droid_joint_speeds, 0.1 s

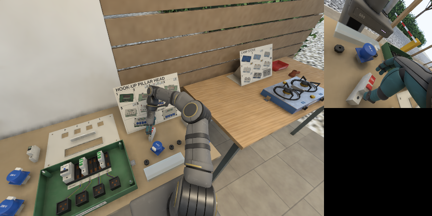R joints 39 67 55 68 -23 93 -129, 477 -28 87, 0 0 -100, -75 66 0, 57, tips 13 4 105, 18 74 105, 4 73 105. Torso joints 576. Base. Camera 14 124 731, 64 -30 -70, -43 -90 0

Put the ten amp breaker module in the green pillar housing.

[-0.02, 0.10, -0.07, -0.01, -0.04, -0.10, -0.04, 0.39, 0.000, 0.012, 0.000, 0.000, -0.012, 0.000, 0.000, -0.014, 0.000, 0.000, 0.000, 0.000, 0.00]
